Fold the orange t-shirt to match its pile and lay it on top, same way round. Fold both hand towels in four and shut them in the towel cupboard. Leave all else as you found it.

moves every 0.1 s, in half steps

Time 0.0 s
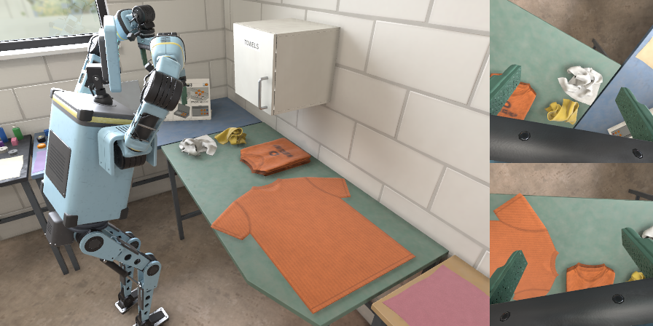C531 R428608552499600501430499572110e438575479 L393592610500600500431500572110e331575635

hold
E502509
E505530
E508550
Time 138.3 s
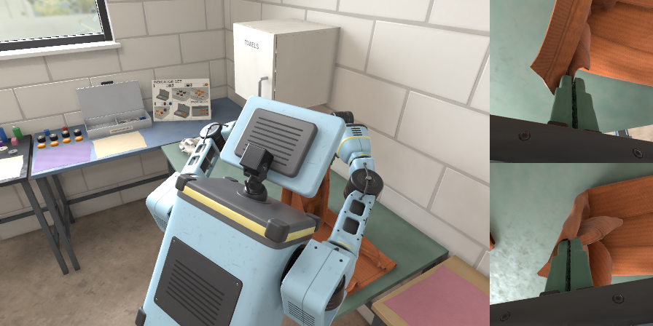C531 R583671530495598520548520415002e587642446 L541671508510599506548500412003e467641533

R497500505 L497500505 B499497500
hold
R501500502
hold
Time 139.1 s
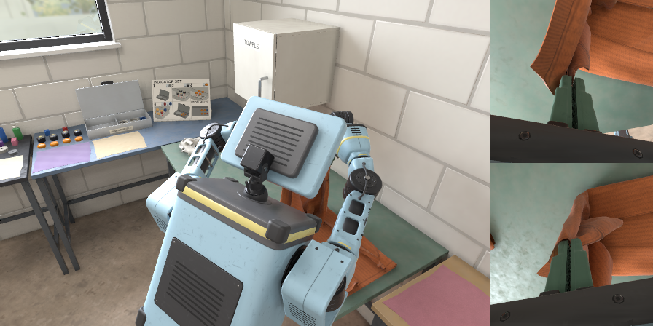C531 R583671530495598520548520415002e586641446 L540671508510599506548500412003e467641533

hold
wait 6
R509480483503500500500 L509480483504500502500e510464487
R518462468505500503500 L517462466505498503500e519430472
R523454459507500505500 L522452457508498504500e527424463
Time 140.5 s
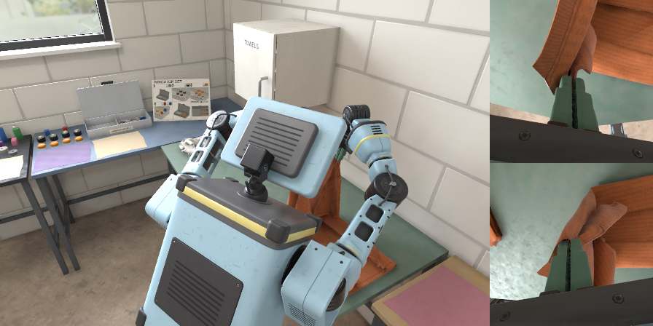C531 R589657519491596526548527417002e600638434 L547657496506599514549509413003e477624522

R518496465502500503500 L519498467
R518508468 L518506468
R519512469501500502500 L518510468
R518522465503500500500 L518522465
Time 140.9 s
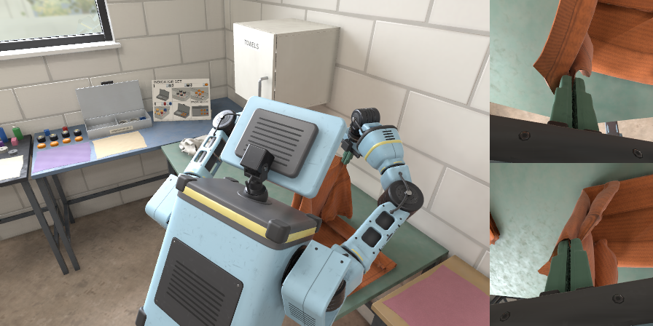C531 R593658511490596528547529417002e608640427 L551658489506599515549510413003e483622518

R519536462504500502500 L520538464
R521544463504500502500 L521544463503500500500
R521544463504500502500 L523544461
R520542461504498502500 L520544461502500499500
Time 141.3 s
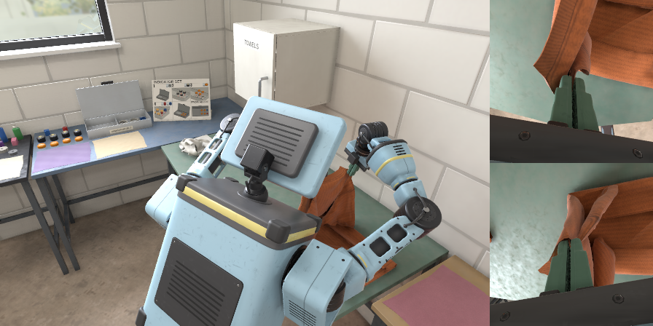C531 R598667503490594531547532418002e617647417 L556667480505599516549511414003e490625515

R520542461504498502500 L519542462503500498500
R518540465504500502500 L520540464
R517538466 L519538467503500500500
R518536468503500500500 L516536469
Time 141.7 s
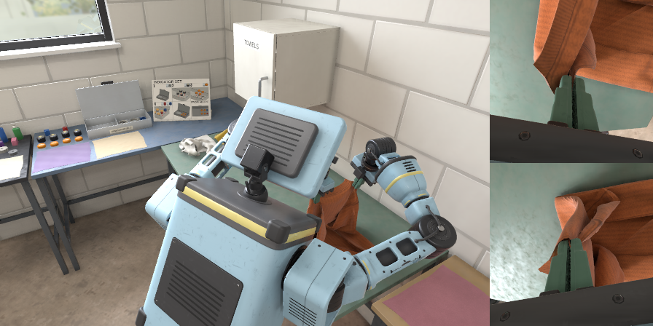C531 R602675495489593534547535419002e623654406 L560676473506598518549513414003e497628512

R518536468503500500500 L516534469
R518536468504500502500 L518536468503500500500
R518536468504500502500 L518538468e530508474
R518536468504498499500 L518536468e527508476
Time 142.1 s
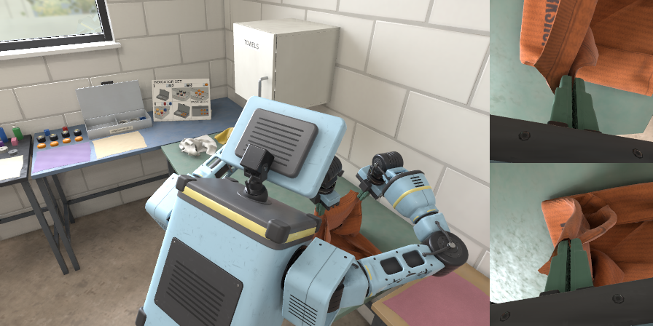C531 R606684488488592536547538420002e627660396 L564684465506598520549514414003e504630507

R515532470 L516532472502498499500
R508520481501500502500 L509520483
R502508493 L502506493500500500500
L500500500
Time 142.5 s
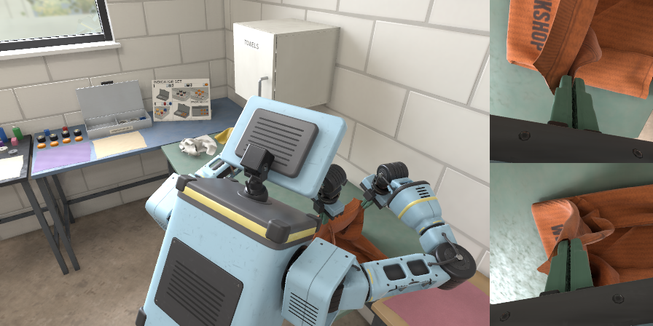C531 R608688484488592538547539421002e628663390 L566688461506598520550515415003e507632504

hold
hold
hold
L498500501
hold
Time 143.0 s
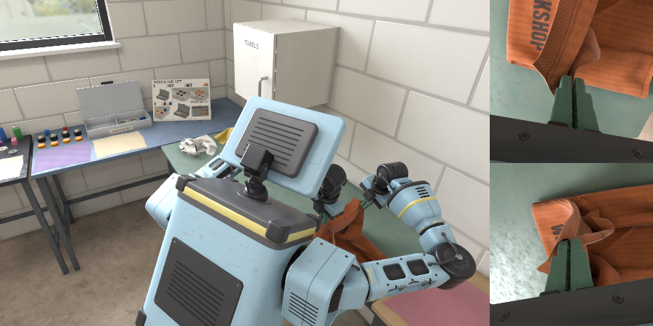C531 R608688484488592537547539421002e628663391 L566688461506598520550515415003e507632504

hold
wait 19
R498500501
R497500505 L498500504 B500500498
R496500511500498500500 L496500508500498500500 B499500496
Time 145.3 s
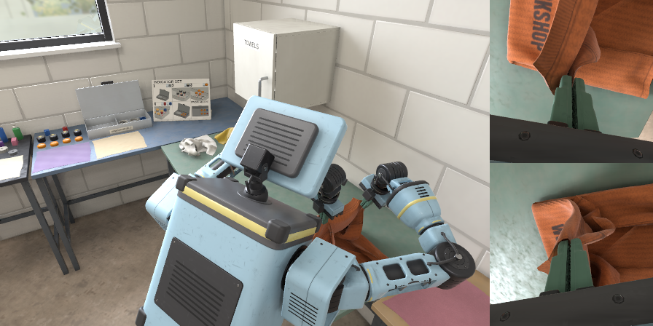C531 R608688484488592537547539421002e628663391 L566688462506598520550515414003e507632504

R496500514 L496500511500496500500 B498499494
R491500518500496500500 L494500512500496500500 B498499492
R489500522 L491500515500496500500 B497499489
R489500527500494500500 L491500520500496500500 B497499487
